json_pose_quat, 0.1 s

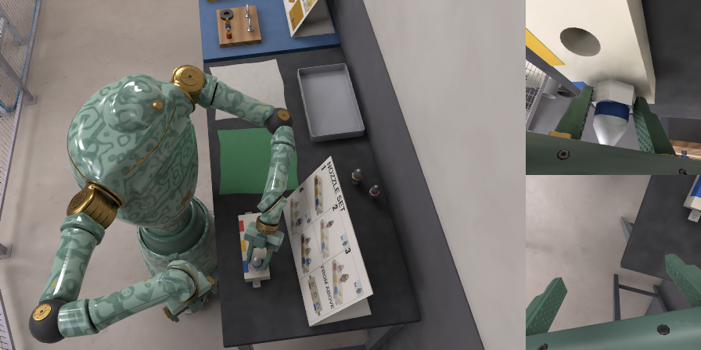R 416 -313 215, -1 0 -100, 43 90 0, 110. L 478 -96 52, 5 -66 -75, 100 8 0, 45. Base. Camera 756 -468 1402, -26 42 -87, 89 46 -4
{"right": {"position": [0.416, -0.313, 0.215], "rotation": [0.004, -0.223, -0.975, -0.001], "gripper": 0.110}, "left": {"position": [0.478, -0.096, 0.052], "rotation": [0.259, 0.634, 0.687, -0.242], "gripper": 0.045}, "base": [0.000, 0.000, 0.000]}

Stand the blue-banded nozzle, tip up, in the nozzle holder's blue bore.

{"right": {"position": [0.415, -0.313, 0.215]}, "left": {"position": [0.465, -0.070, 0.060], "rotation": [0.259, 0.606, 0.715, -0.234], "gripper": 0.058}}
